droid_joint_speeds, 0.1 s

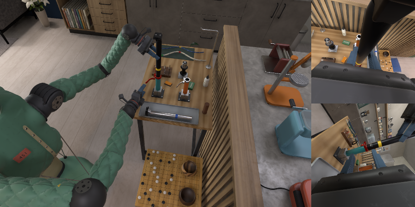R joints 101 -12 -107 99 -32 -26 -131, 482 579 170, 3 100 -6, 11 6 99, 50. L joints -8 63 59 123 73 -92 -169, 522 722 336, 81 6 -58, 8 -100 0, 31. Torso joints 502. Camera 855 -146 1051, -23 58 -78, 93 38 0

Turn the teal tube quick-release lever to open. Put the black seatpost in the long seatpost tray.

[0.42, 0.27, -0.11, 0.32, 0.79, 0.21, 0.35, 0.54, 0.18, 0.42, 0.03, -0.22, 0.24, -0.13, 0.15, 1.00, 0.002]
